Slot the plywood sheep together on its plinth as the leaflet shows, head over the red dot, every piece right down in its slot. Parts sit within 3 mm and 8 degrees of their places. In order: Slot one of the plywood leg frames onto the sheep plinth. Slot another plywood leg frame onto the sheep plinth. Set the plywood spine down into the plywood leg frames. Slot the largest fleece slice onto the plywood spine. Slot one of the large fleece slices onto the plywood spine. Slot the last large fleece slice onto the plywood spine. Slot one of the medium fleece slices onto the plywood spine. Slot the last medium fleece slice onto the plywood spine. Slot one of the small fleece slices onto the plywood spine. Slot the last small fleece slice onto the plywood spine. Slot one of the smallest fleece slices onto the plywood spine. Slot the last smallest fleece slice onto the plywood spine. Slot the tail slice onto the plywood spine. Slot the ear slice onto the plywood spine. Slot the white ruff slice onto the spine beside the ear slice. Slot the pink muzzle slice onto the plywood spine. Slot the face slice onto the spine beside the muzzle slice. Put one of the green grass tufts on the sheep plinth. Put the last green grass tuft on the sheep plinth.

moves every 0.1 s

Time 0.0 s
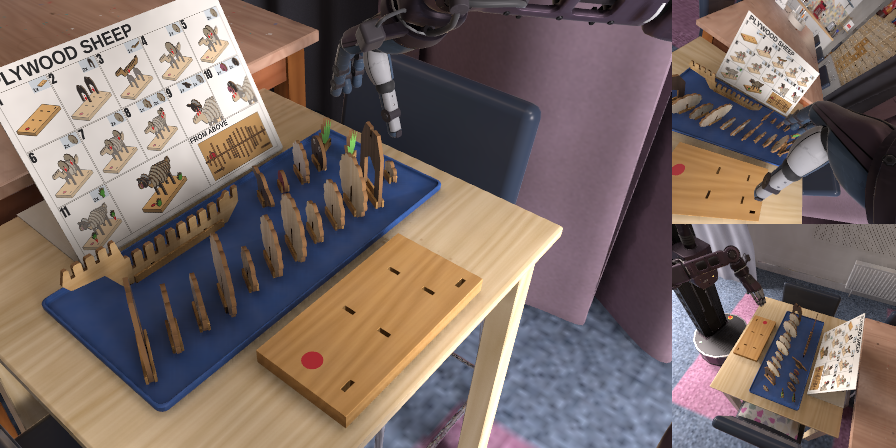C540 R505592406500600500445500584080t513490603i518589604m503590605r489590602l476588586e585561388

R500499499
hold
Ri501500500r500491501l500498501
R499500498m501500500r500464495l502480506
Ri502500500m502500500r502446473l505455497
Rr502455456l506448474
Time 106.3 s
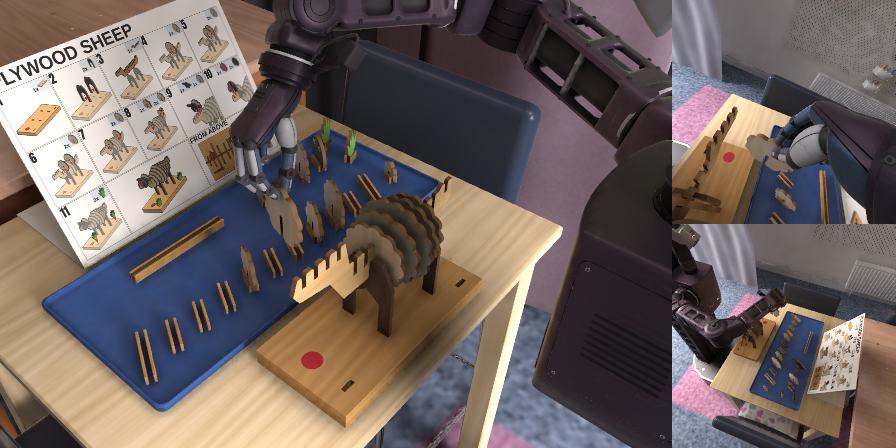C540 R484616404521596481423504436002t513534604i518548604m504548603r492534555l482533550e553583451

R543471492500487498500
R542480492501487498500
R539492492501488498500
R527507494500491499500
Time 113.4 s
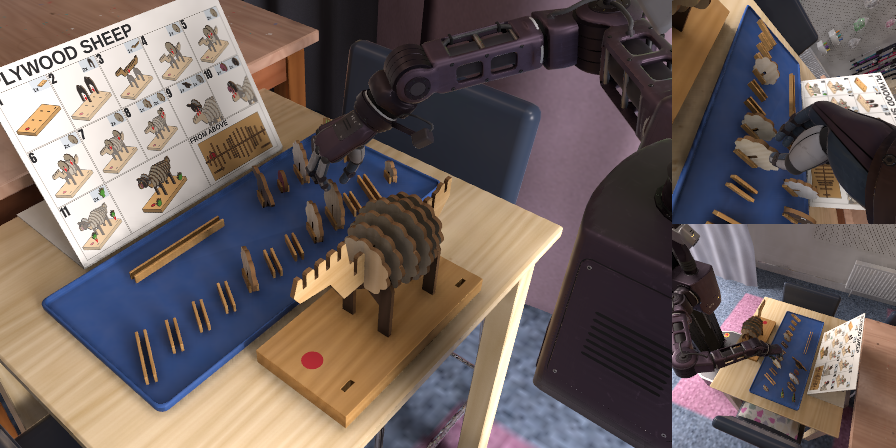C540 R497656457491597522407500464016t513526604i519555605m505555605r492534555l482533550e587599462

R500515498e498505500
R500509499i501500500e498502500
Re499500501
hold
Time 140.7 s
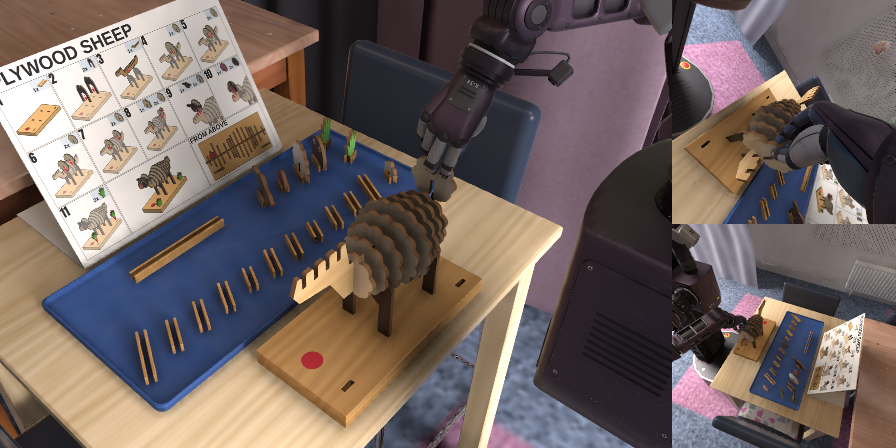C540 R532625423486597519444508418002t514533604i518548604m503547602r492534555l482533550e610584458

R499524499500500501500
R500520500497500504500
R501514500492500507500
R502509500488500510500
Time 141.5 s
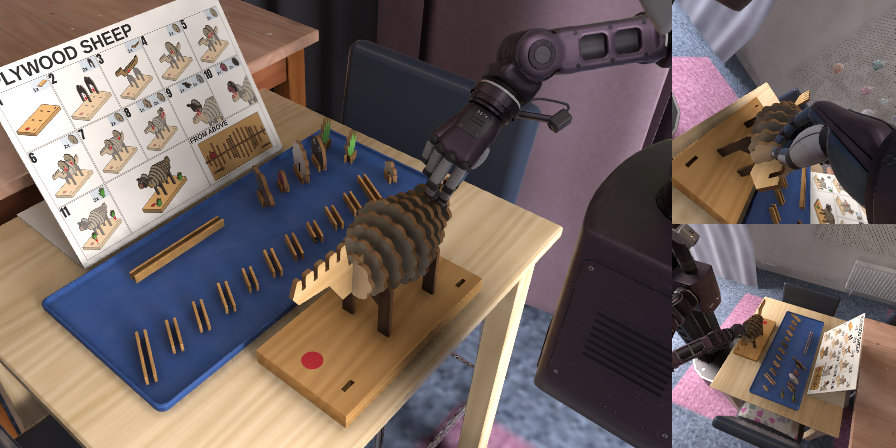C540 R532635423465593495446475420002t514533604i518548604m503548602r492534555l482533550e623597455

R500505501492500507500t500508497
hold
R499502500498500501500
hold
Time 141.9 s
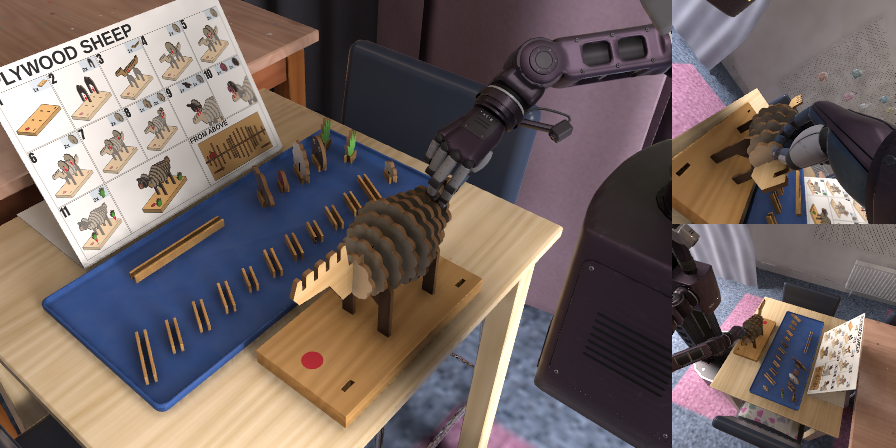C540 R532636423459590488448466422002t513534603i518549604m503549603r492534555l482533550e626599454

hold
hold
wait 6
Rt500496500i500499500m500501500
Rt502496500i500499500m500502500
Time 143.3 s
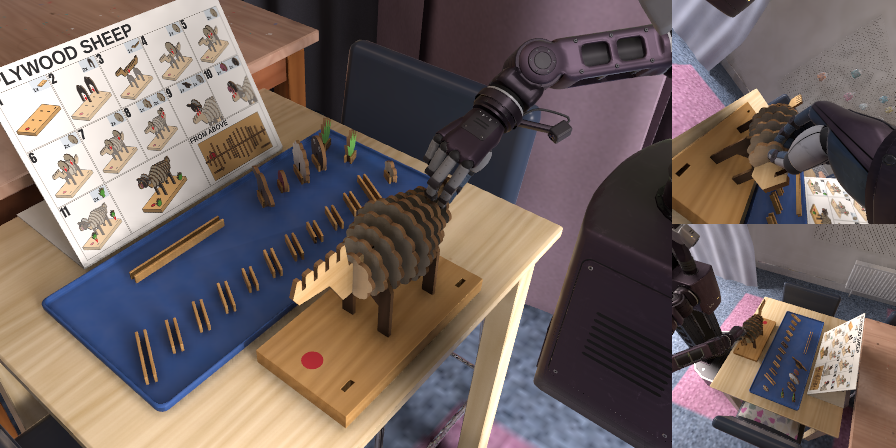C540 R532636423459590487448465422010t516527603i518549604m503550602r492534555l482533550e626599454

Rm500502501
Ri500499499m500500501
Ri500498500m500499501
Rm500498500
hold
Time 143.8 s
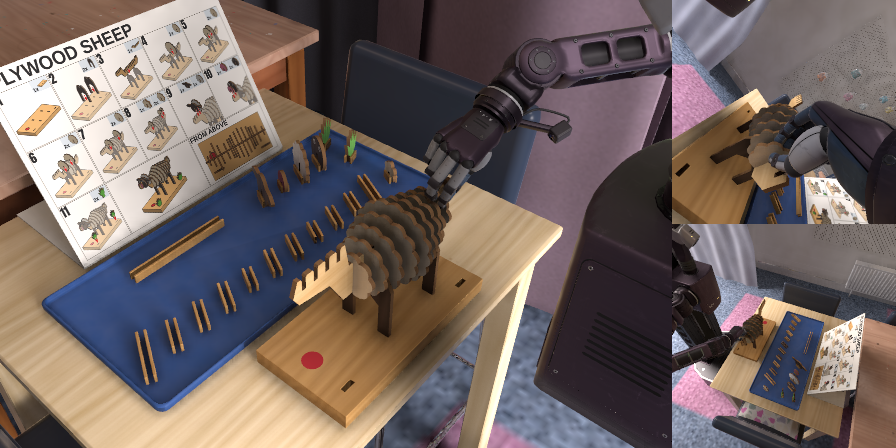C540 R532636423459590487448465422011t513525603i518549604m503550603r492534555l482533550e625599454

Ri499498500
Ri499498500
R500494499
R502484500
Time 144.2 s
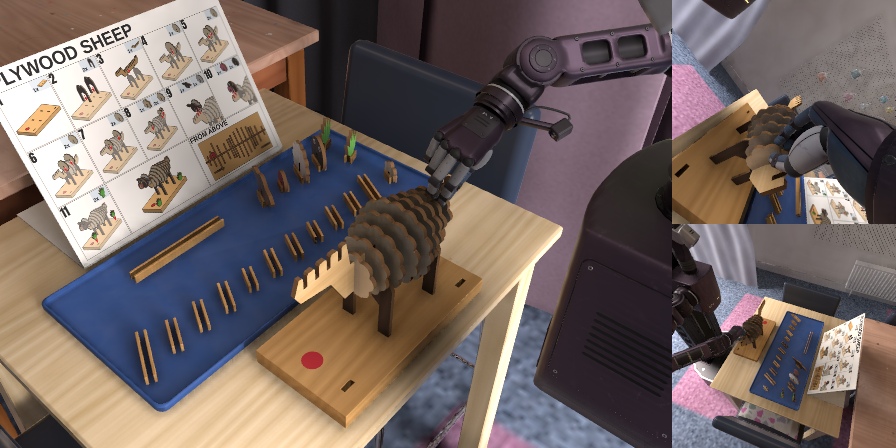C540 R532635423459590487448465422010t513525603i517547604m503549602r492534555l482533550e626599454

R500481509500502498500i501500499
R497488524500506495500t500498500i501501500
R492499537500509493500t499498501i500500501e494494502
R489509544500511491500t499498501i500498500e489493505
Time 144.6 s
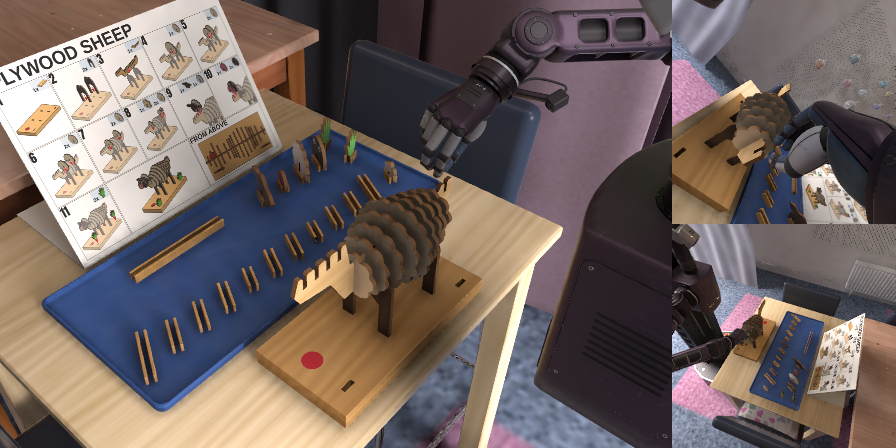C540 R531631435464593491439469427012t513523604i518548605m503549602r492534555l482533550e625597454

R488514547501512490500t500498501i500499500
R488516548501512490500t500499500i500501500
R489516548501512491500i500501500
R489516548501512491500
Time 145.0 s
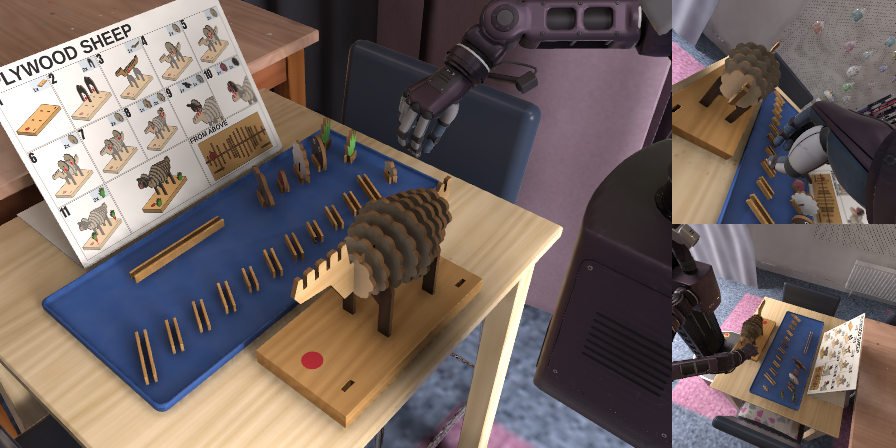C540 R527638455476597496424479439013t513522604i518547604m503549602r492534555l482533550e618596457

R488516548501512490500i500499500
R488516548501512490500
R488516548501512490500e470498507
R488517547501512490500i500500501e467498506
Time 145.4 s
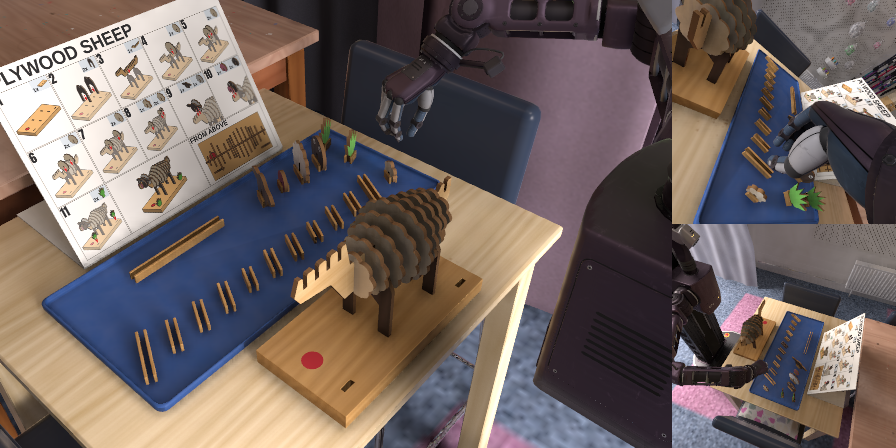C540 R522645476490600498412491453013t513522604i518547605m503549602r492534555l482533550e606595461

R489522543501511491500e466503505
R491530536501509493500i500501500e467509504
R494534525502507495500i500501500
R497531513502504497500
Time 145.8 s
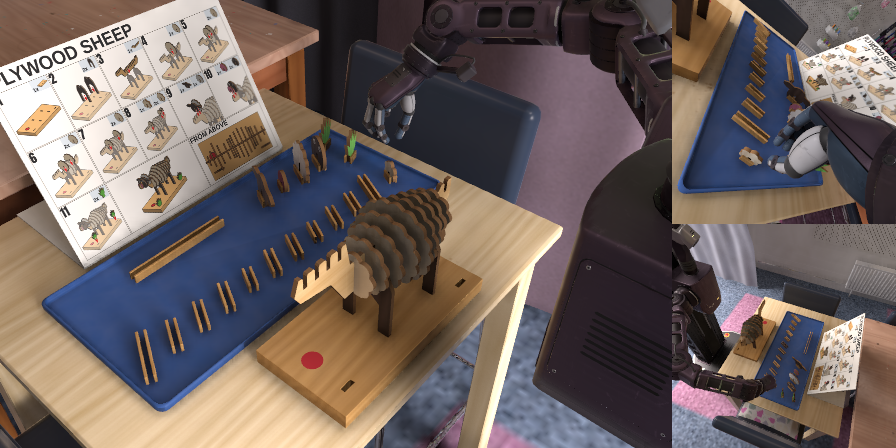C540 R519657490499600499407499464013t513522604i518548605m503549602r492534555l482533550e593598462

R499521504
R500509501
hold
R500500498
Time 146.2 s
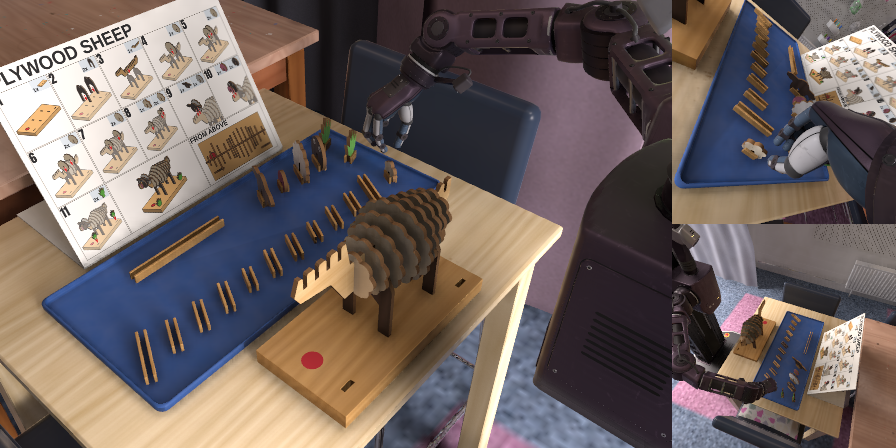C540 R519661490500600500407500464013t513522604i518548605m503549602r492534555l482533550e591601463

R500500498
hold
hold
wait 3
R500507498t500502500i502506500m502506503
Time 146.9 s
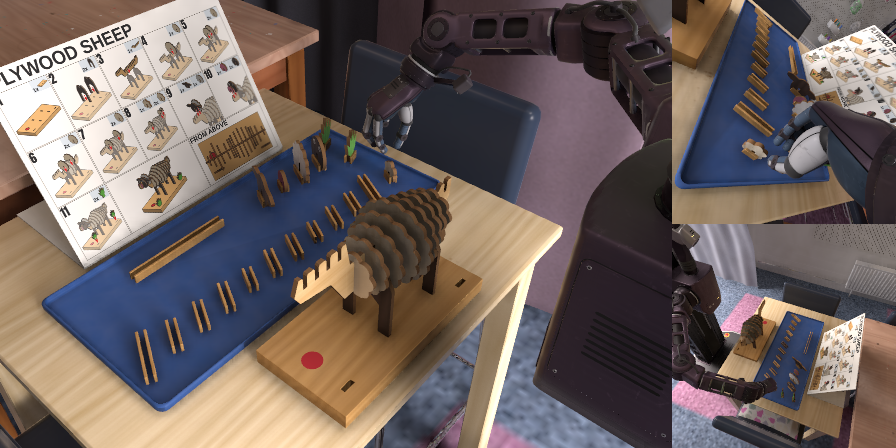C540 R519661490500600500407500464014t513522604i518548605m503549602r492534555l482533550e591601463

R500516498
R500519499
R500517499
R501509499
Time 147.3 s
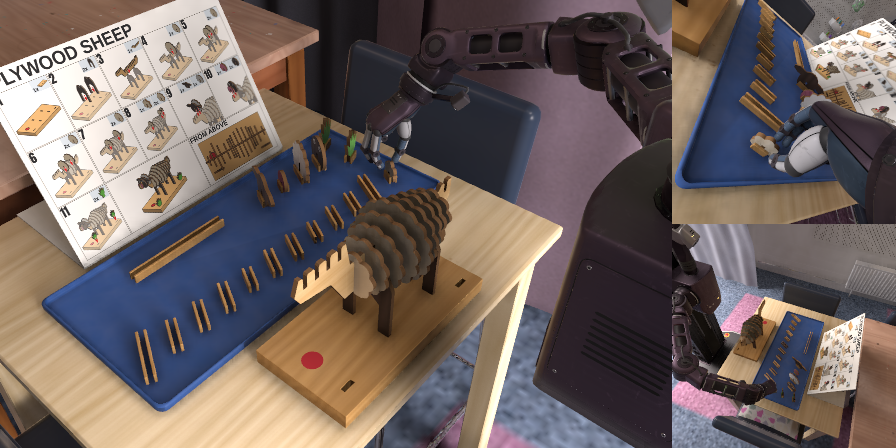C540 R519669490500600500407500464017t513524604i520554605m505555605r492534555l482533550e590605462

R501503499
hold
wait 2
Rt504503501i499496499m499502500
Rt504504500i499495499
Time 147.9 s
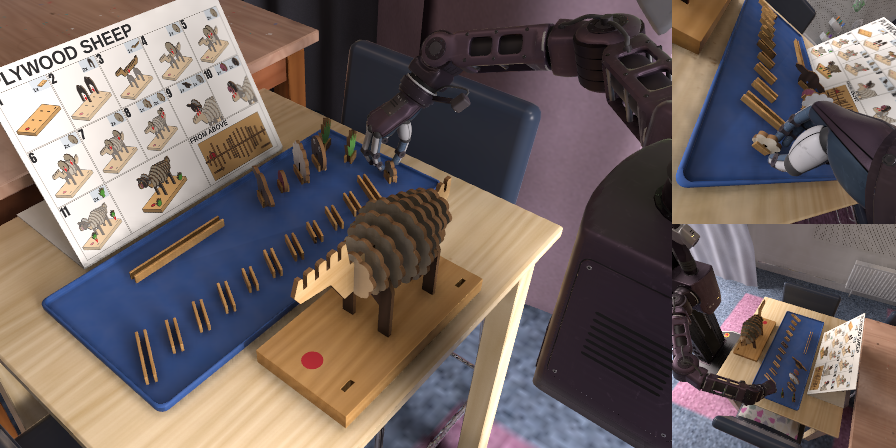C540 R519669490500600500407500464016t514525605i519552605m505555605r492534555l482533550e590605462

Rt504505500
Rt503507499i499495499m499501500
Rt502507499i499495498
Rt501507499i499495498
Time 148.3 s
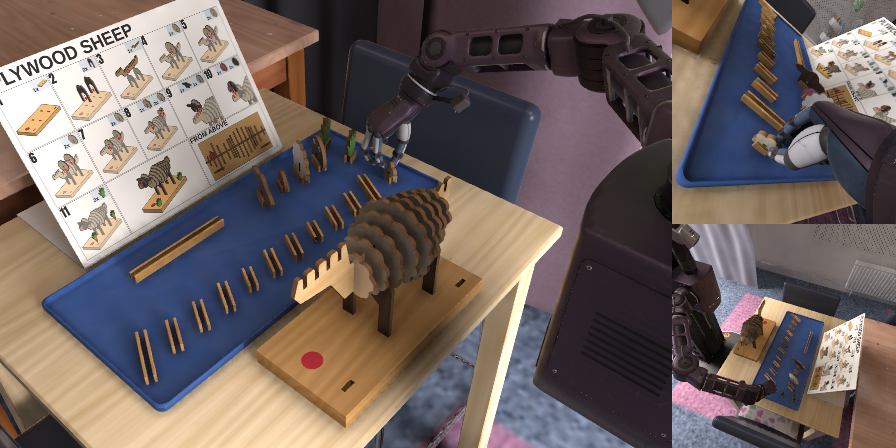C540 R519669490500600500407500464008t518532604i518547604m503557605r492534555l482533550e590605462

Rt501508498i499495498
Rt502509497
Rt502510497
Ri500495498
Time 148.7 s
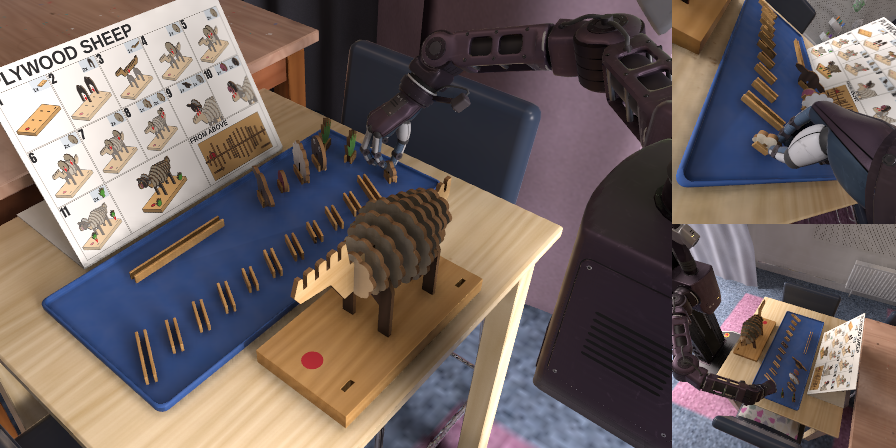C540 R519669490500600500407500464006t518533604i517548604m503557605r492534555l482533550e590605462

Rt501508497
Ri500494497
hold
R500493499
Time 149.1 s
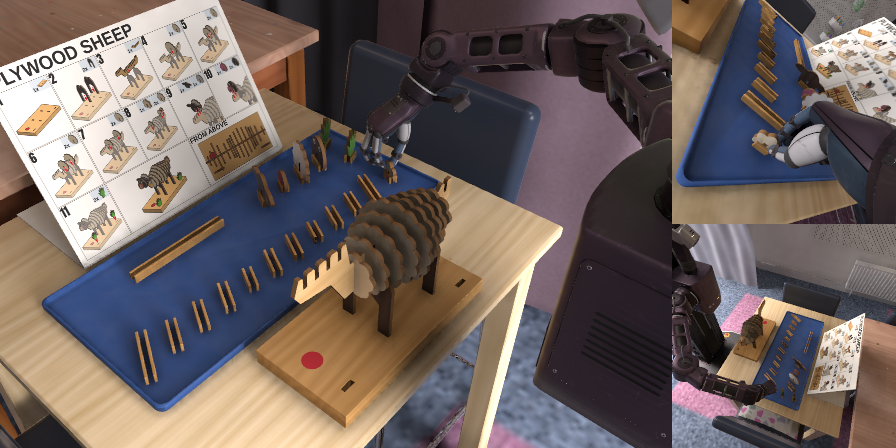C540 R519669490500600500407500464006t518534604i518548604m503557605r492534555l482533550e590605462

R500482499
R500470494500499500500e507482501
R502461486500497500500e512477500
R505459474500494500500e519477499
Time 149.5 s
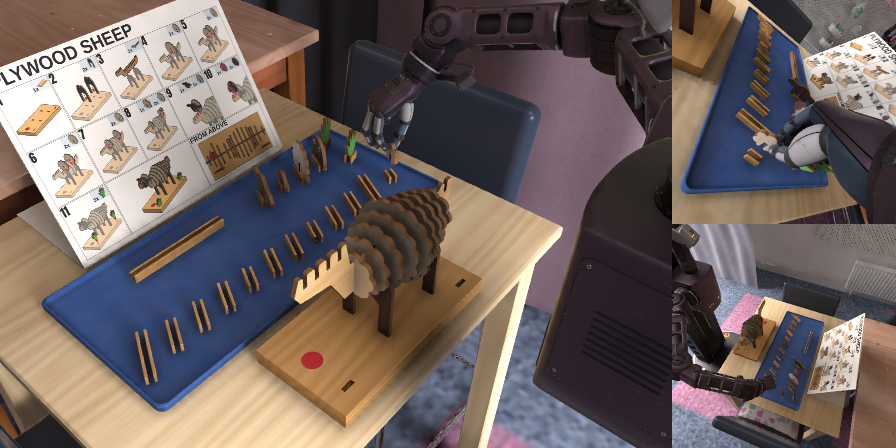C540 R520656487500600500408500461006t518534604i518548604m503557605r492534555l482533550e593599462

R508464463500491500500
R509468456500489500500
R509471454499488500500
R509471452499488500500
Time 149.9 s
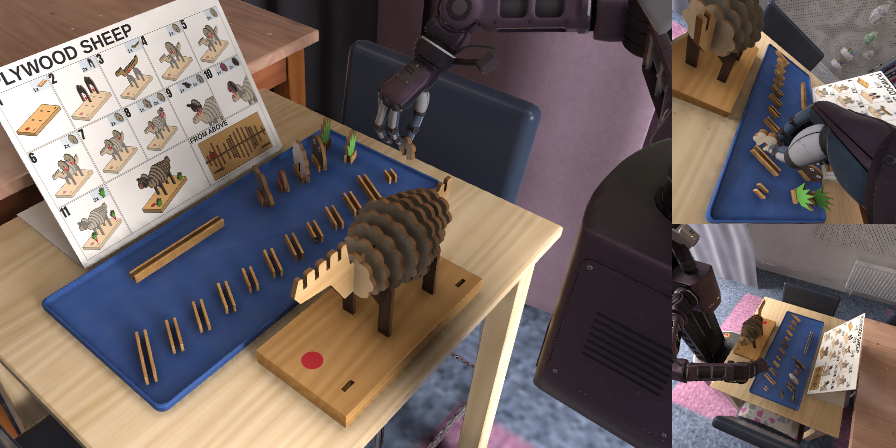C540 R524643469499600500415500448006t518534604i518548604m503557605r492534555l482533550e603592461

R509471452499488500500
R509471452500488499500
R509472452500488499500e509488496
R509473453499488500500e508487496
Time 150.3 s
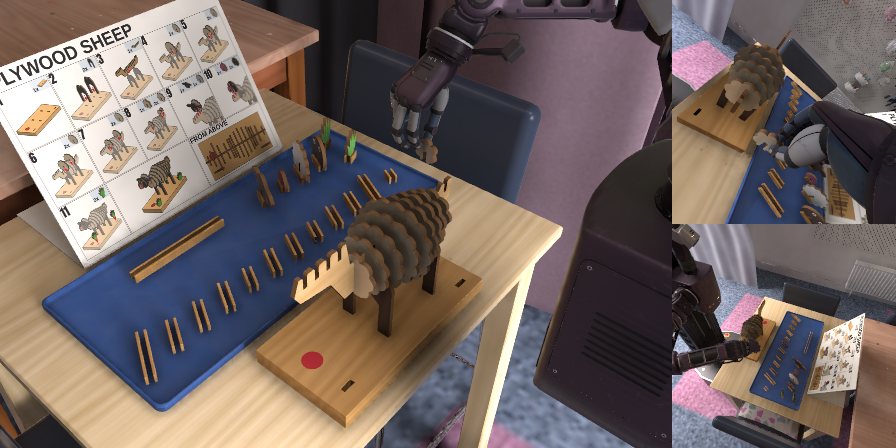C540 R527631450500600501425501434006t518534604i518548604m503557605r492534555l482533550e608588459

R509475454499488500500
R507482460499489500500
R505495470499492500500
R503504481499495499500
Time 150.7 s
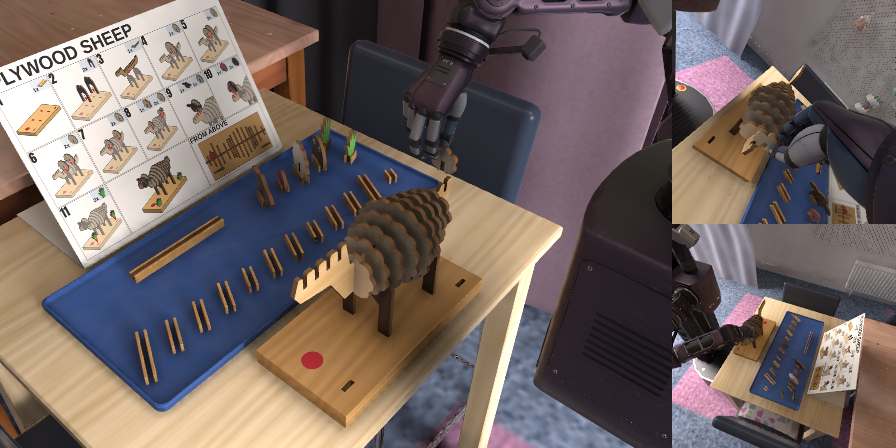C540 R531626435500600501434500425006t518534604i518548604m503557605r492534555l482533550e610585459

hold
hold
hold
hold
R499503499498499501500
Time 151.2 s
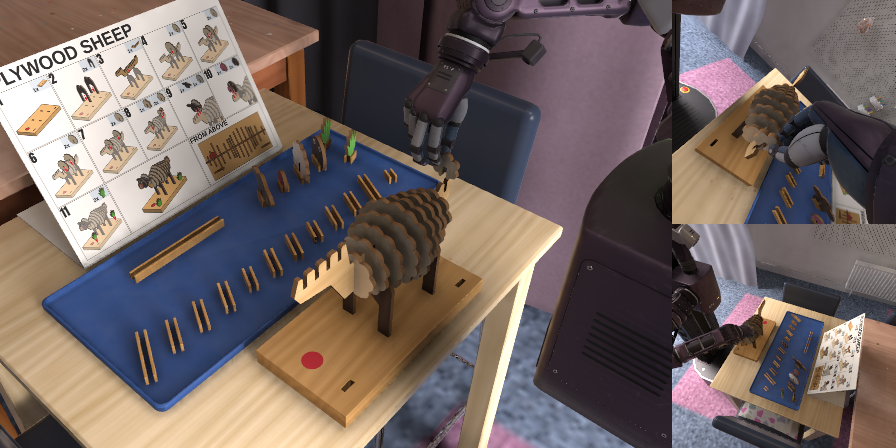C540 R531627434500600500435500424006t518534604i518548604m503557605r492534555l482533550e609585459

R499508499497498501500
R499515499498498500500
R500520499
R500519499
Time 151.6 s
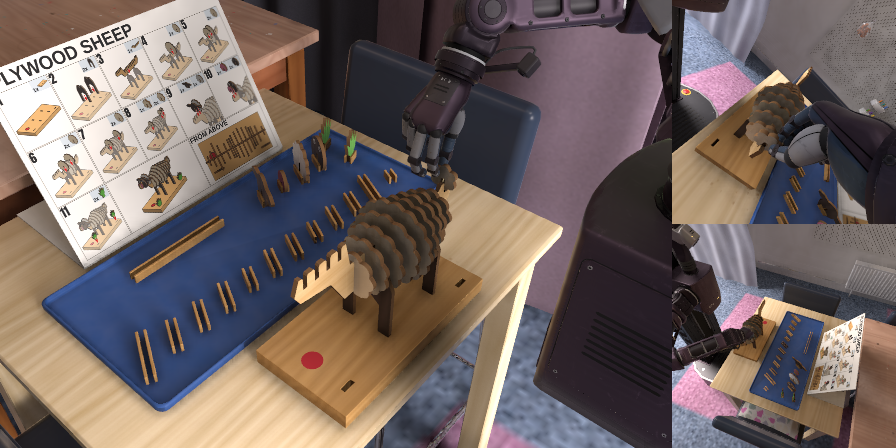C540 R530633434500600497437498422006t518534604i518548604m503557605r492534555l482533550e609588459

R500514499
R500508499
hold
hold
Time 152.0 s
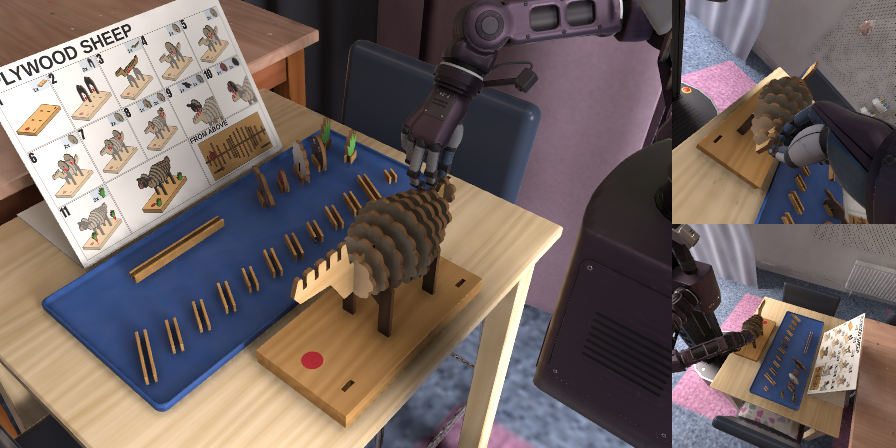C540 R530637434500600497437498423006t518534604i518548604m503557605r492534555l482533550e609590460

hold
Rt503493501i499502500
Rt504493501
Rt505493501
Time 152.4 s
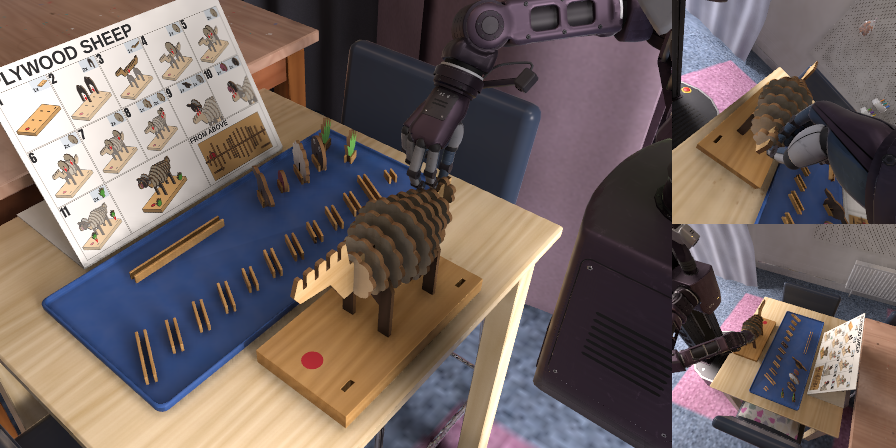C540 R531637434500600497437498423010t520530604i517549603m503557605r492534555l482533550e609590460

Rt502493501i500502500
Rt499493501i500502500
Rt497495501
Rt497497500i500502500
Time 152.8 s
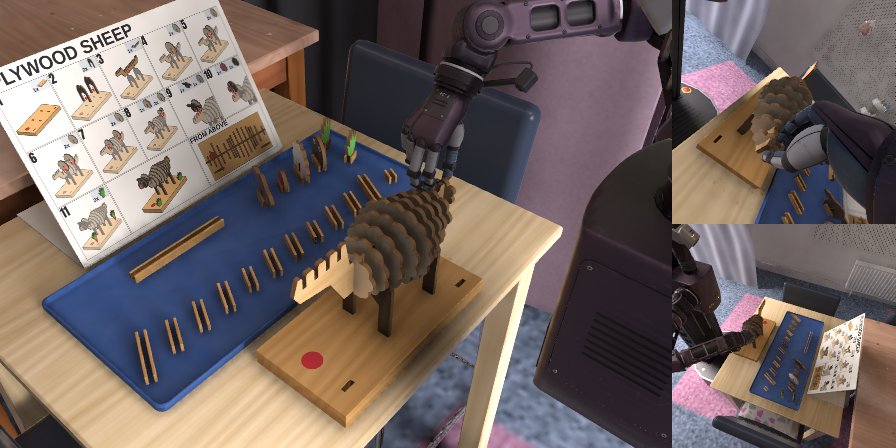C540 R531637434500600497437498423019t521523605i517552604m503557605r492534555l482533550e609590460

Rt498501500i501502500
Rt498503499i501504501
Rt499504500i500502501
Ri500500501
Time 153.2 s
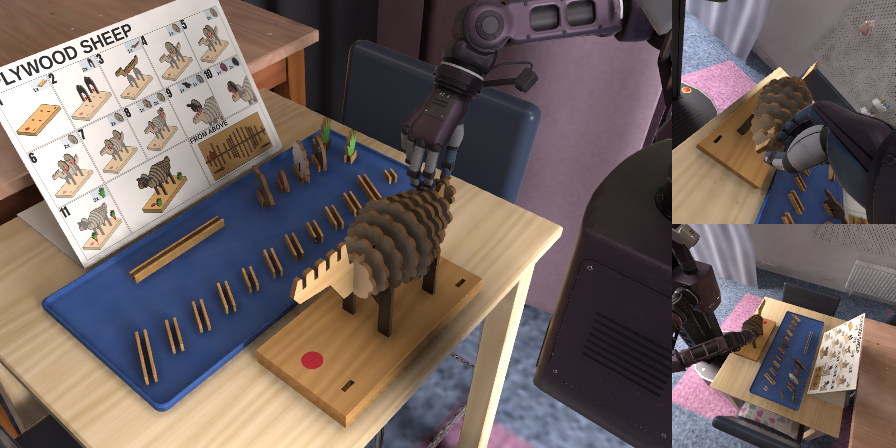C540 R531637434500600497437498423019t519524605i518555604m503557605r492534555l482533550e609590460

Ri500500501
Ri500501501
hold
R499494499i500501500
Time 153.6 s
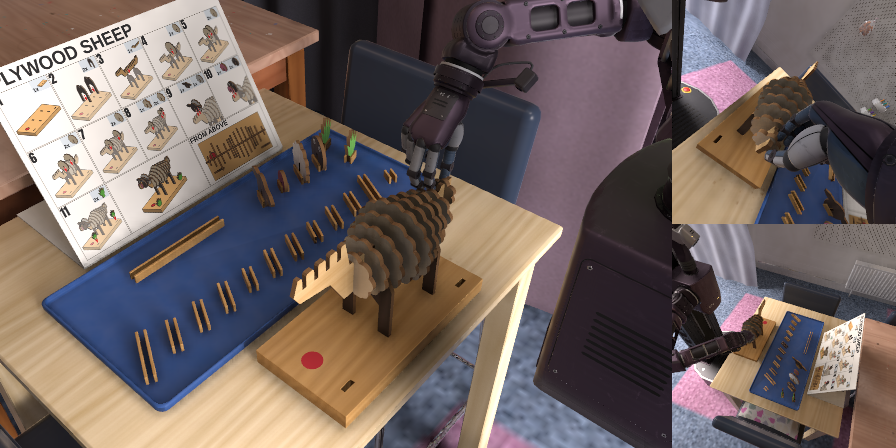C540 R531637434500600497437498423017t519526605i518555605m503557605r492534555l482533550e609590460

R499483499
R493480503500502500500
R482485509501505501500t499501499e488490501
R471498516502507501500e479492503
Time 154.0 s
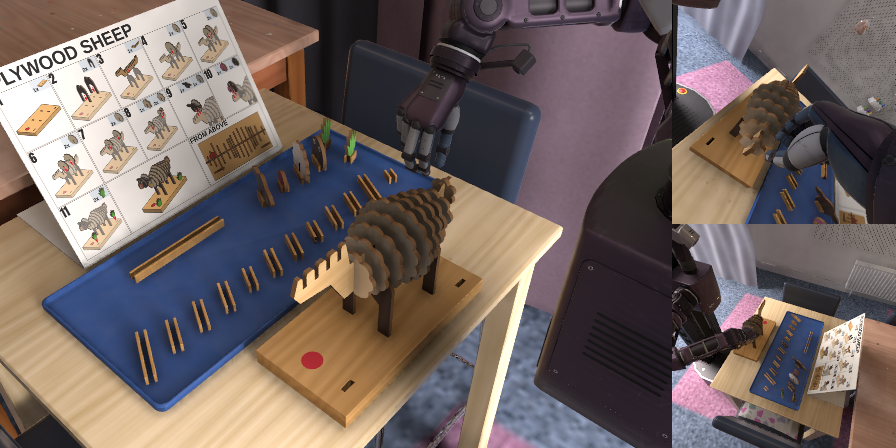C540 R527630436499600498434498424017t519526605i518556605m503557605r492534555l482533550e606587460

R463509520503509502500e472494503
R459518521504510502500
R458520522504510502500
R459520522504510502500
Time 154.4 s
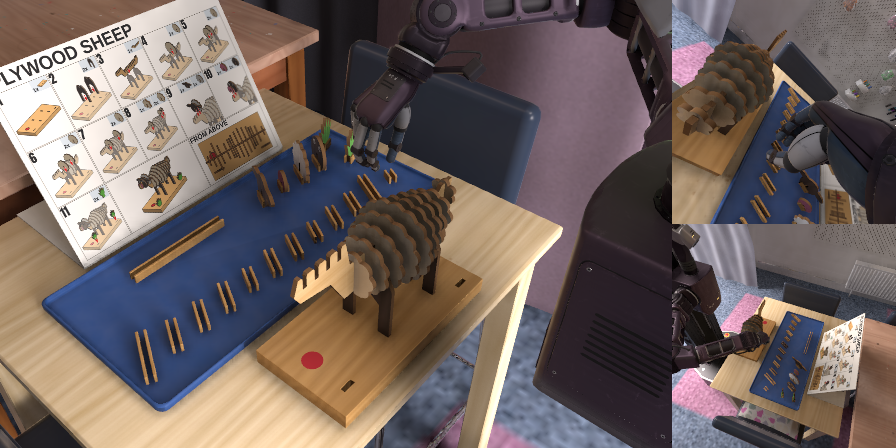C540 R511636445497600502425499434017t518527604i518556605m503557605r492534555l482533550e593586461

R459520522504510503500
R458521522504510503500e465506499
R459521522504510502500
R458520523505511502500
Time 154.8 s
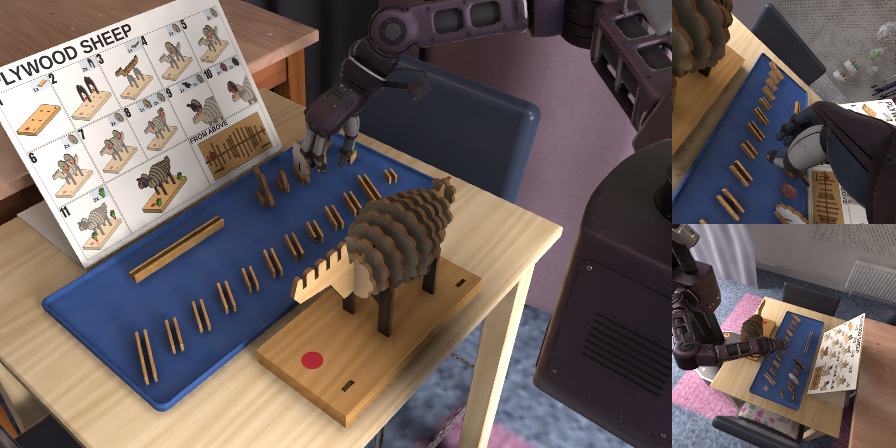C540 R492646456495600508416500446017t518527604i518556605m503557605r492534555l482533550e574590460

R458520522505511503500
R460520521504510503500
R461520521504509502500e463515488
R465517519504509502500e464513487
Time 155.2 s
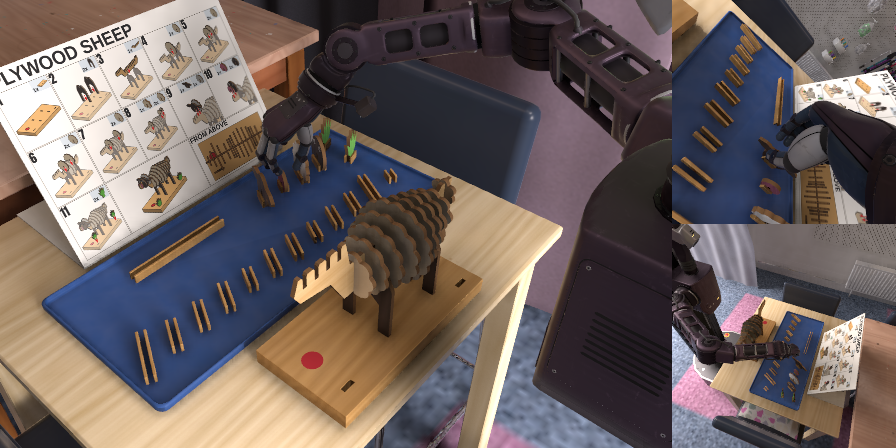C540 R477653464494599513410500457017t518527604i518556605m503557605r492534555l482533550e562595457

R472513514503507502500
R483509509502505502500
R492504504
hold
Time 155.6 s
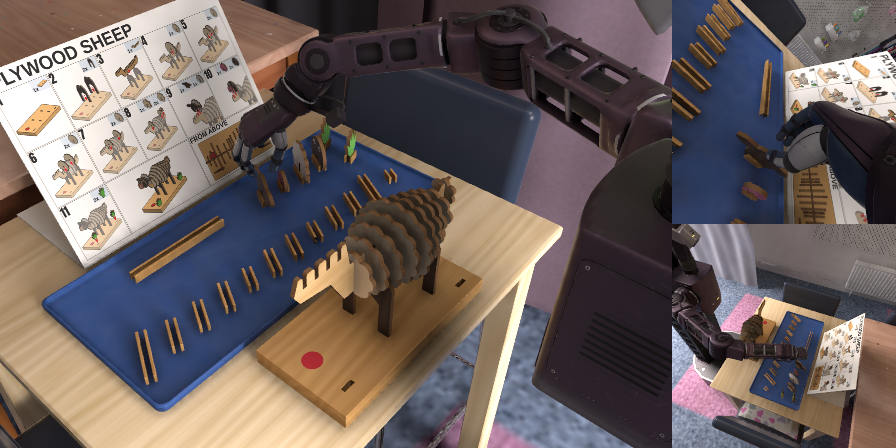C540 R469657469494599515407499464017t518527604i518556605m503557605r492534555l482533550e554599453

R500499499501500500500
hold
R500501499t495497500i502499500m502498500
R500507500
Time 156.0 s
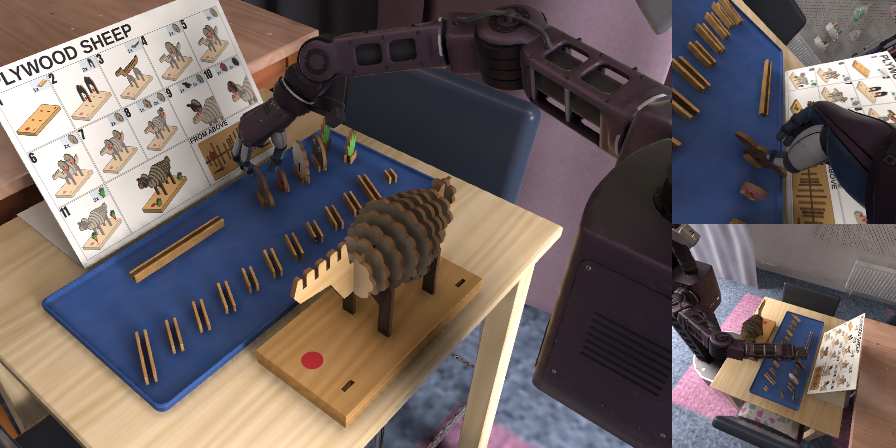C540 R469657469494599516407500464017t517527604i518556605m504557605r492534555l482533550e554599453

R500514500501500500500
R500517499
R500515498
R500508499
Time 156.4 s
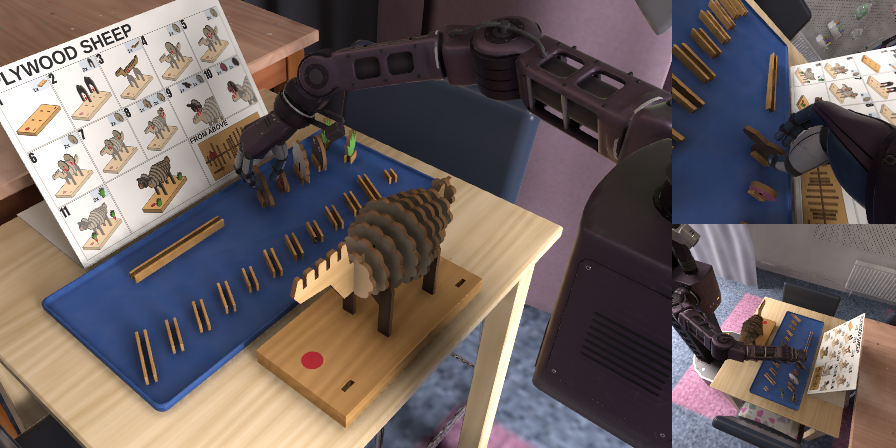C540 R469663469494598516407500464018t513524604i520555605m505555605r492534555l482533550e553603453

hold
hold
hold
Rt499505500i499498500m499496499
Rt499506499i499495498m499495498
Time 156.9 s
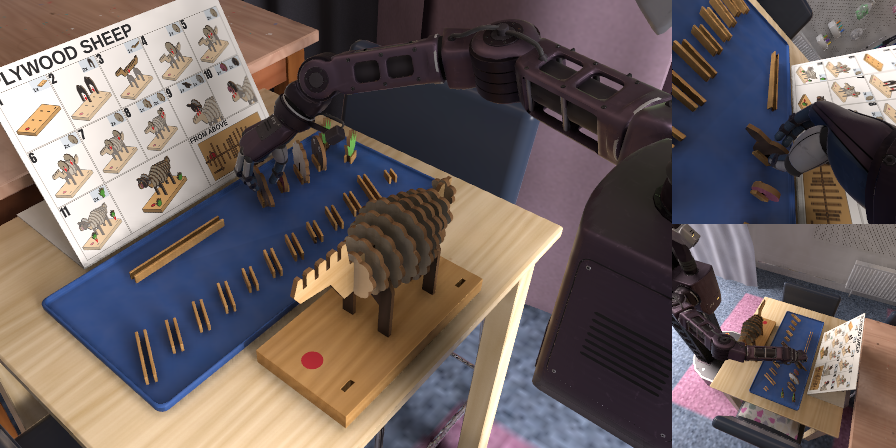C540 R469664469494598517407500464013t512527604i519553605m505552605r492534555l482533550e553604453

Rt500506499
Rt501507499i499495499m499495498
Rt501506499i499496499m499496498
Rt501506499m499496498
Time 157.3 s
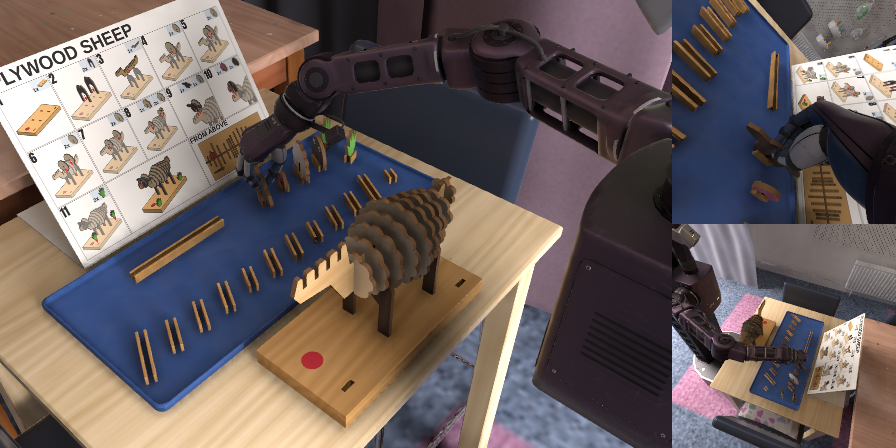C540 R469664469494598517407500464004t513532604i518549603m504548603r492534555l482533550e553604453

Rt501507499i499495499m500496498
Rt501507498i500495498m500496498
Rt501509497
Ri500496498m500496498
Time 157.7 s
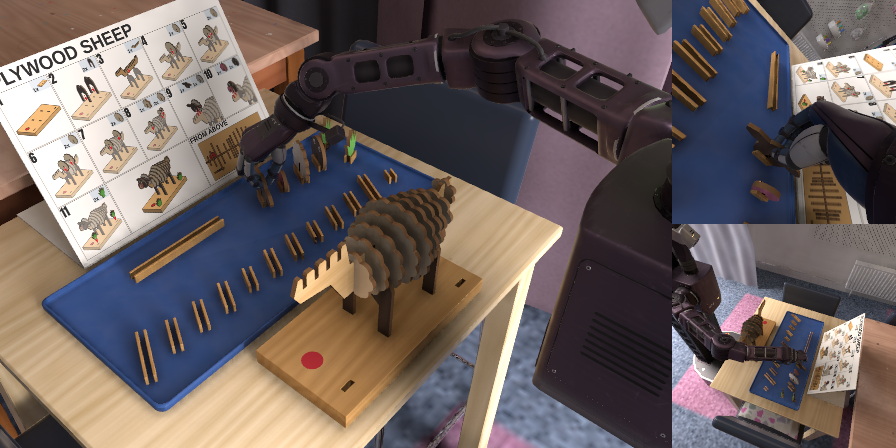C540 R469664469494598517407500464002t513533604i518548603m503547602r492534555l482533550e553604453

Rt501509497
hold
hold
R500489498
R501478496
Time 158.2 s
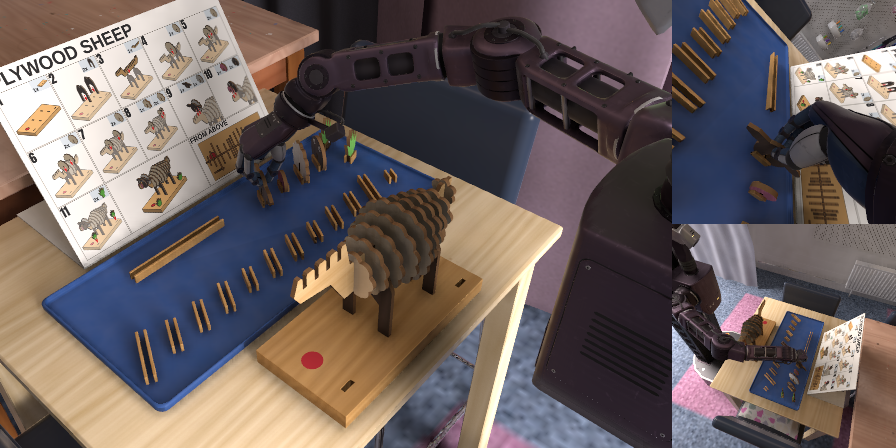C540 R469661469494598517407500464002t513533604i518548603m503547602r492534555l482533550e553603453

R505470485500497500500e509476505
R509469472500495500500e514470506
R513471462501493499500
R514474457501492499500
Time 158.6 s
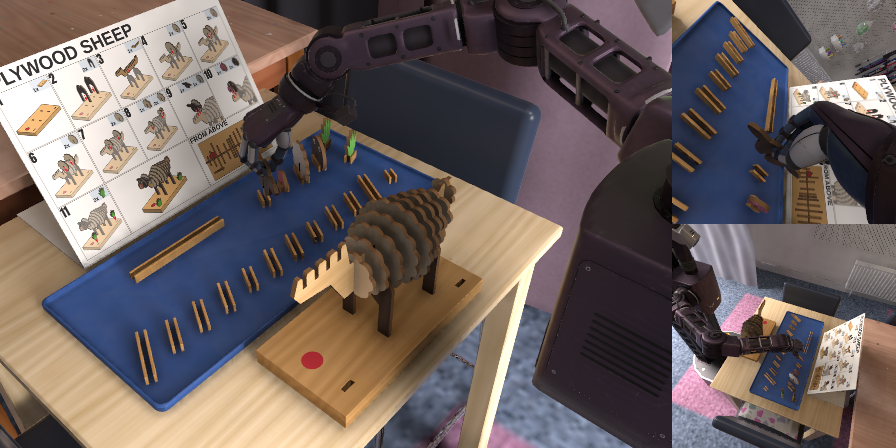C540 R473650458493598517410501457002t513533604i518548603m503547602r492534555l482533550e559591455

R515475454500492499500
R515474454500492499500e511473499
R515475454500491498500e508472496
R515475453500491498500
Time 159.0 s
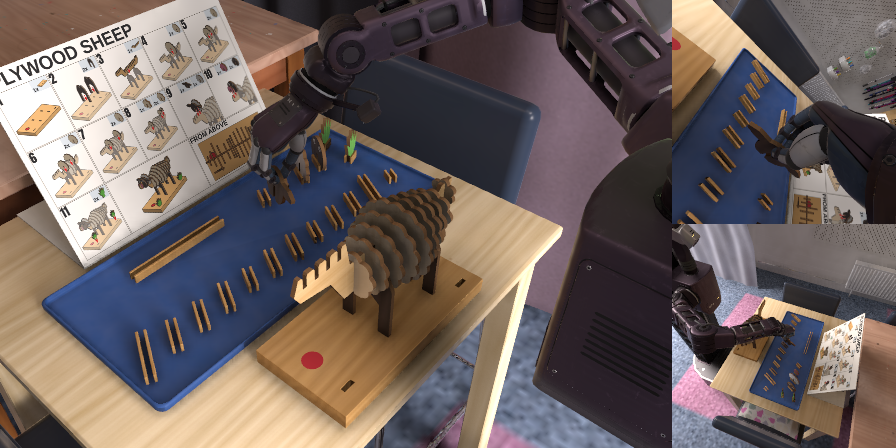C540 R479639439492598517416502447002t513533604i518548603m503547602r492534555l482533550e564580455

R515475453500492499500
R514475454500492499500
R514474454500491499500
R515475454500491498500e501478490
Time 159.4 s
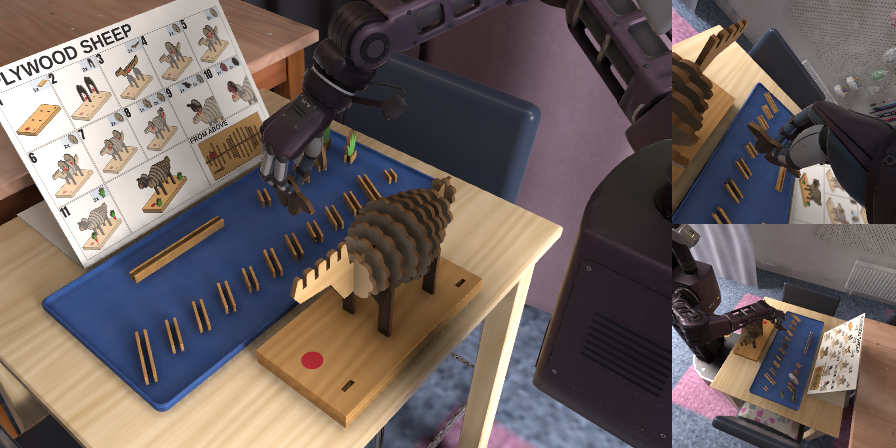C540 R485628418491598517423504436002t513533604i518548603m503547602r492534555l482533550e566568451

R515475453500492499500e500476488
R515475453500492499500e498478487
R514475454500491499500e497480487
R514476455500491499500
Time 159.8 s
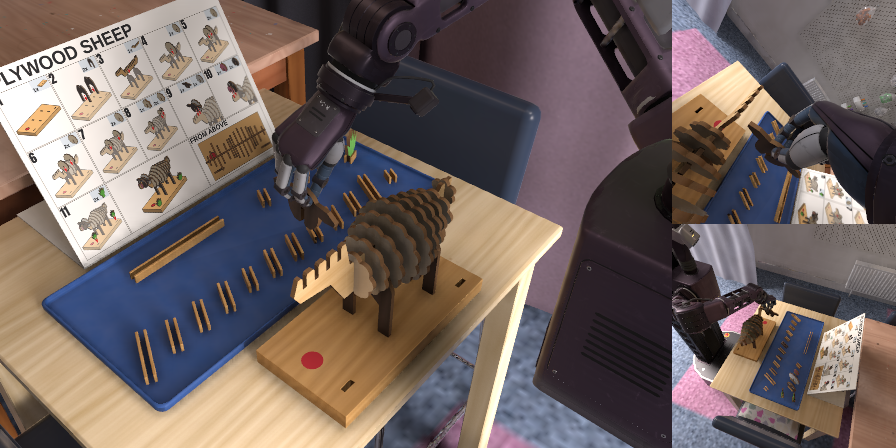C540 R491618402490598516431505428002t513533604i518548603m503547602r492534555l482533550e565561447

R514477455500492499500
R513482458500493499500
R510493467500494499500
R507503477500496499500
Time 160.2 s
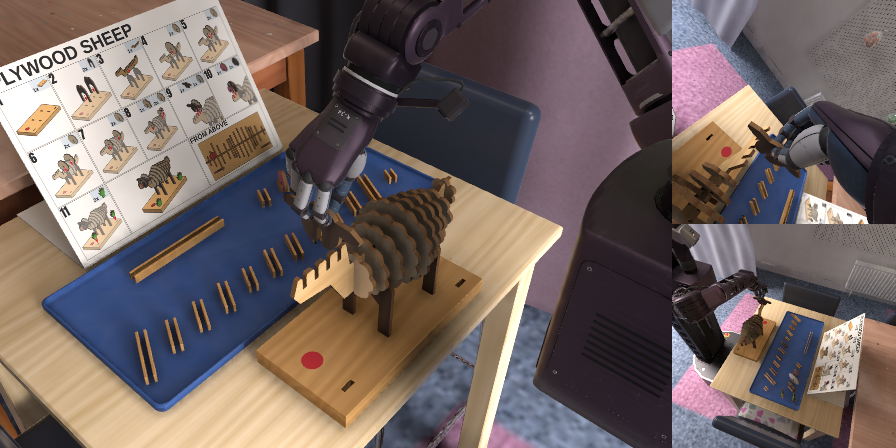C540 R496613387490598516438506422002t513533604i518548603m503547602r492534555l482533550e563554441

R503505488500498499500e496496494
Re499497497
hold
hold
hold
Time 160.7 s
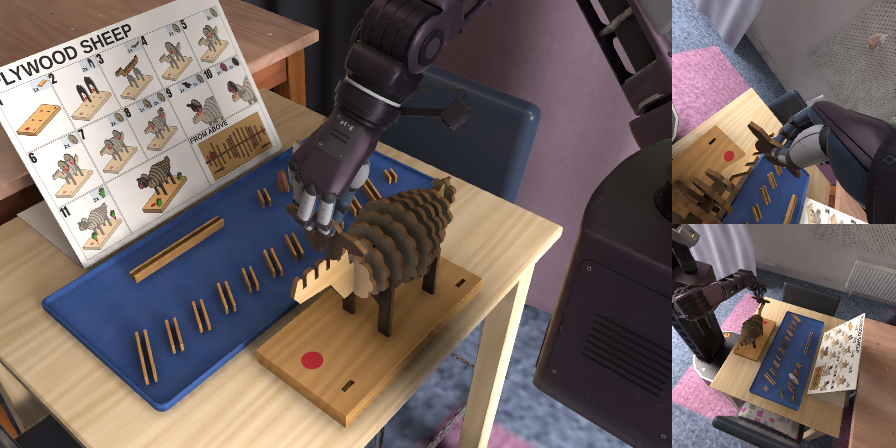C540 R496614385490598516439506421002t513533604i518548603m503547602r492534555l482533550e562553440

hold
R500500499501499498500
R500501499501498497500
R500504499
R500508499
